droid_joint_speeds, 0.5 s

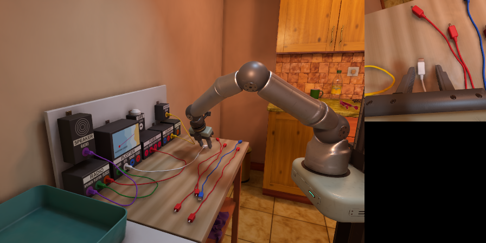R joints -17 55 -55 98 17 50 88, 487 -280 22, -28 -41 -87, -83 57 0, 41. Torso joints 503. Base. Camera 569 856 454, 3 -96 -26, -100 -3 -1

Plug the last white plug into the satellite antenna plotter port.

[0.00, 0.00, 0.01, 0.01, 0.00, -0.02, -0.01, 0.99, 0.000, 0.000, 0.000, 0.000]
